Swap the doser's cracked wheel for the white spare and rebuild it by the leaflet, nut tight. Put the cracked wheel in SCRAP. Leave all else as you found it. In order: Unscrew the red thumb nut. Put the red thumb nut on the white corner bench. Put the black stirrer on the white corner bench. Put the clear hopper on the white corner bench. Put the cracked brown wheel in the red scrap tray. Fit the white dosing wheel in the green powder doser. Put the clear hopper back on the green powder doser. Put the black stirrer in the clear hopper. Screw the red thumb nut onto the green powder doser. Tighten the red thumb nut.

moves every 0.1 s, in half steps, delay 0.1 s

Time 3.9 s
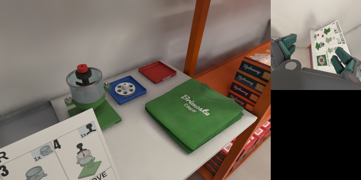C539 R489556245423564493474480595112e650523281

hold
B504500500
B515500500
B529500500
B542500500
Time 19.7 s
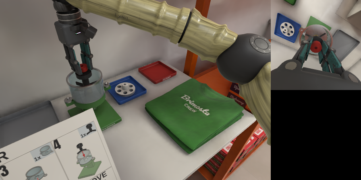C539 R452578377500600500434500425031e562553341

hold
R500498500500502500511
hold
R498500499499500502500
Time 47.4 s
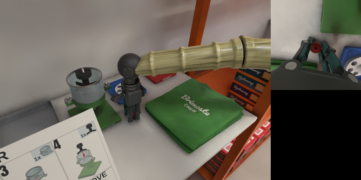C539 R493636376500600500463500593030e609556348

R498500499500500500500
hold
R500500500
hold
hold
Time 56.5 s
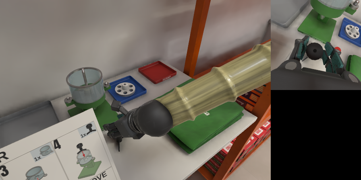C539 R480622349450571550570500571052e617526328

R497502501
hold
hold
R500498500
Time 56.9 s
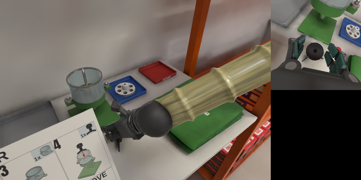C539 R480622349450571550570500571072e616526329

hold
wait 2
R506488494
R511472488
R517446482
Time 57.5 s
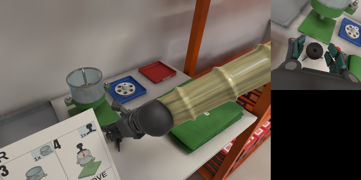C539 R481620348450571550570500571072e617526328

R517426482500500500492
R501408491500498500500
R479400505498496499486
R455402520498496499500
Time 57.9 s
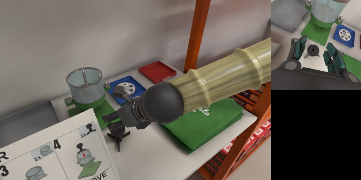C539 R482600346449571549569500572058e624518319

R442412529500496500495
R432420533
R425428536500496500494
R417434538
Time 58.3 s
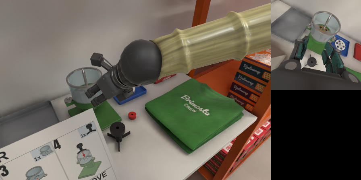C539 R470584352449572547568500574049e618515318

R414442541502496501496
R417448541
R427456537501498503500
R446468526501498503500
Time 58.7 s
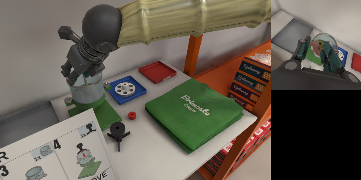C539 R452572361448572546566500575042e603516320

R464482517
R483490508
R496496502502500501497
hold
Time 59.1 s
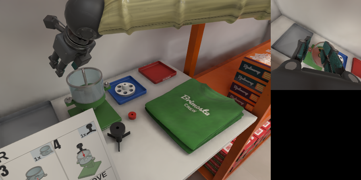C539 R445569364447571545565500576042e595518322

hold
hold
hold
hold
R497510501
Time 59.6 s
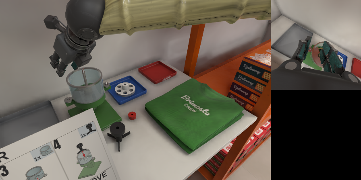C539 R445569364447571546565500576039e595517322

R493524503
R488544507500498500500
R486558510
R487554508
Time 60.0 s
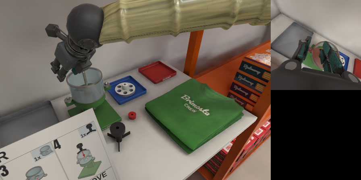C539 R443576365446571545564500576039e594519323

R490542508
R493530503
R495524504
R497512501
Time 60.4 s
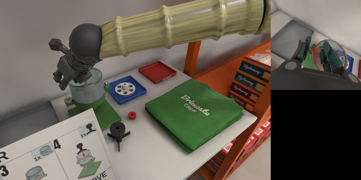C539 R442585367446571545564500576039e590522326

hold
hold
R500500500500500500461
hold
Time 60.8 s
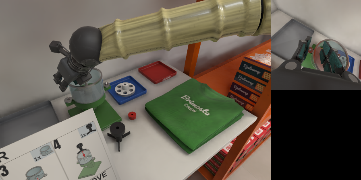C539 R441585367446571545564500576035e590522326

hold
hold
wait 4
R498486499
R498472499
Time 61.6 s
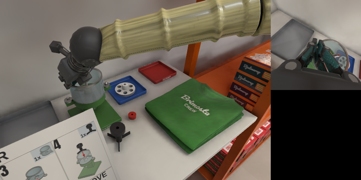C539 R441585367446571545564501576006e590522326

R499450497
R501430498
R501418498
R501412498
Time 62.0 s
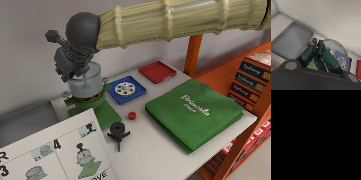C539 R441574367446571545565501576006e592520324

R501412498503498499500
R501416498
R500436500
R498458499
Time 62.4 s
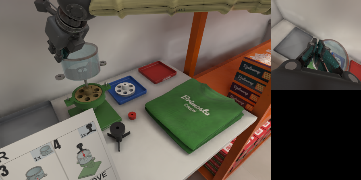C539 R442556367446571545564501577006e592517321

R498480499
hold
hold
hold
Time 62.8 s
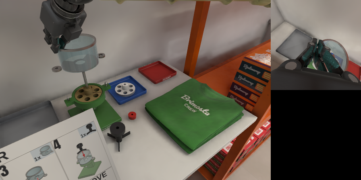C539 R441552367445571545564501577006e592517321

R507490493501504498500
R520486485501506498500
R541492465503510499500
R562506450503512499500
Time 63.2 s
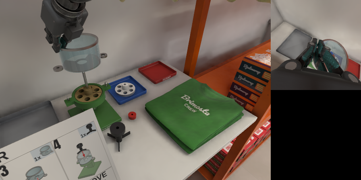C539 R444551365447571547566500575006e593515319

R575518439502514497500
R580526435501514496500
R578532434499514497500
R580534435501514498500
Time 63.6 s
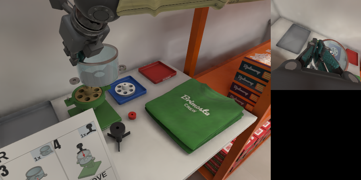C539 R462557350453570553575500566006e610507309

R579538437501514498500
R577542436499514497500
R575550439499514497500
R572556443501514496500e542506495
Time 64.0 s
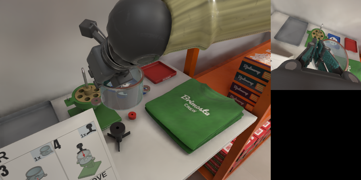C539 R479566337458570558581500558006e622503301

R567564447501516496500e533516512
R560574454499516497500e520524528
R552582458499516497500e505518525
R543590464501516498500
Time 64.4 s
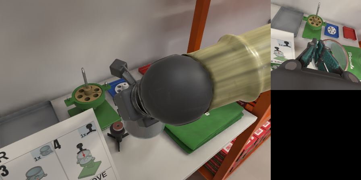C539 R493582326466570563587499548006e627507305

R532596474501516498500
R523600480499516497500
R515604488499514497500
R507600493499512497500
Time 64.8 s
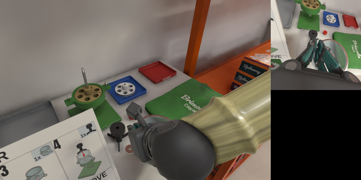C539 R498601322472570566592499539006e621506306

R502582497499508497500
R499562497
R502540497501502498500
R501522498
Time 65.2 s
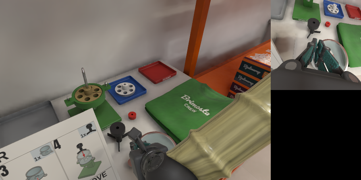C539 R499618322476570568594499534006e607508311

R499510497
hold
hold
R500508500498500499524
hold
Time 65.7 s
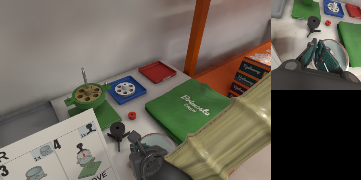C539 R499619321476570568594498534006e606508311

hold
hold
hold
hold
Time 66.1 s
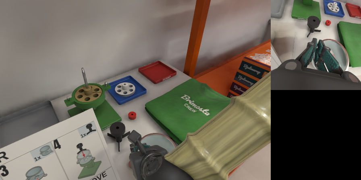C539 R499620321477570567594498534020e605509312

hold
hold
R500498500
hold
hold
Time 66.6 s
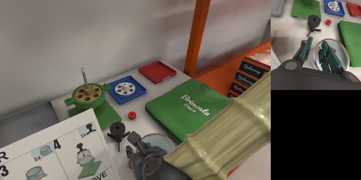C539 R499620321477570567594498534030e605509312

hold
R500486500
R500470500
R501450503e537494489
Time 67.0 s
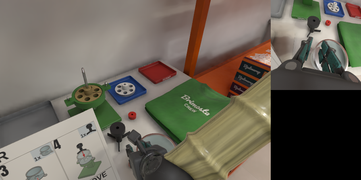C539 R499618322477570567594498534030e606508311

R497442512500498500503e546496490
R490450539500492500500
R481464567500488500507
R470472588499484502500
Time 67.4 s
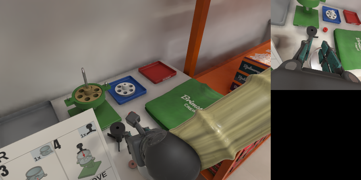C539 R497606330473570566592498539030e617509311

R462470595499482502510
R453466594500480500500
R444466590502480501507
R434466583501480503500
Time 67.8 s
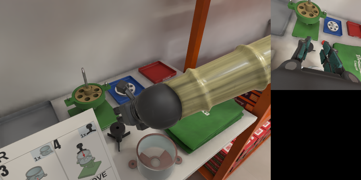C539 R487599350465571561586499551045e620516318

R427466576499480502503
R419466571502480501500
R413466564502480501503
R414468556501480503500
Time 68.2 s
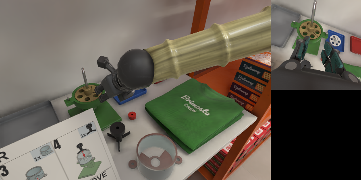C539 R470592366456571555577499563051e612521325

R419472545501482503500
R439480529501488503500
R458486515502492501500
R481492507502496501500
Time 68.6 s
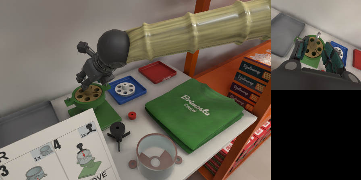C539 R457588373451571550571500571051e603525329

hold
hold
hold
R498500499
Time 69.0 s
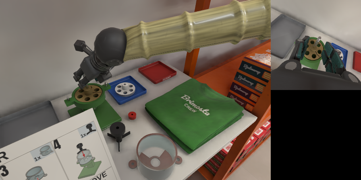C539 R456588374450571550571500571051e603525329

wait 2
R495512504
R489526509
R482544517
R479552520
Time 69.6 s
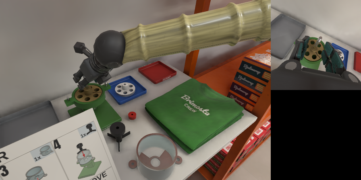C539 R454591375450571550570500571051e600527331

R483544515
R489528509
R495512504
hold
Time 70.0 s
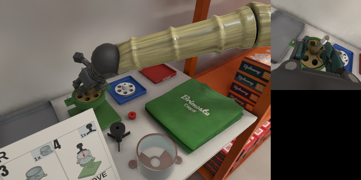C539 R451600378450571550570500571051e596530333

hold
R501498498500500500467
hold
hold
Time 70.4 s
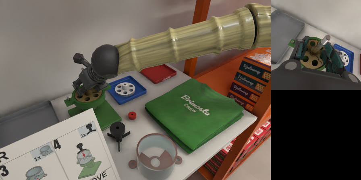C539 R451600378450571550570500571047e596530333

R498500499
hold
hold
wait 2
R498488499
